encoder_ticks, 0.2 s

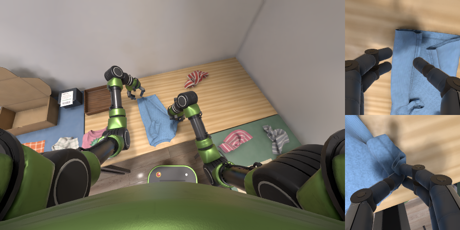R joints -23 3 111 28 -100 116, 444 -36 87, 6 -16 -98, 8 -98 17, 0, tips 0 -6 145, 12 4 147, -12 5 147. L joints 10 23 83 39 -96 108, 620 242 89, 0 0 -100, 34 -94 0, 30, tips 0 24 145, 12 -23 147, -12 -23 146. Torso joints 643. Base. Head 0 63. Camera 97 1 829, 45 0 -89, 0 -100 0
1784,2083,3316,2371,907,3367,0,0,-6,145,12,4,147,-12,5,147,2158,2310,2995,2497,958,3279,30,0,24,145,12,-23,147,-12,-23,146,643,0,0,2048,2048,2764

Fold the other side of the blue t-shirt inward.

1779,2090,3319,2394,907,3385,0,0,24,126,12,-20,133,-12,-20,133,2158,2310,2994,2497,958,3279,30,0,24,146,12,-23,147,-12,-23,147,643,0,0,2048,2049,2764
